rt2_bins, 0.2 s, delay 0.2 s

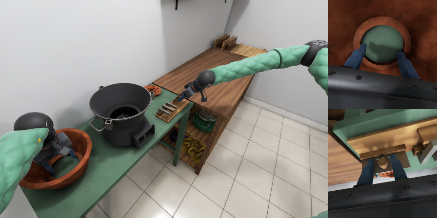R 845 -292 61, 54 7 -84, -12 99 0, 36. L 912 371 39, 0 0 -100, -11 99 0, 68. Base. Camera 443 329 595, 50 -57 -66, -72 -69 6

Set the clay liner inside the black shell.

0 128 128 128 128 128 128 249 128 128 128 128 128 128 97 128 128 128
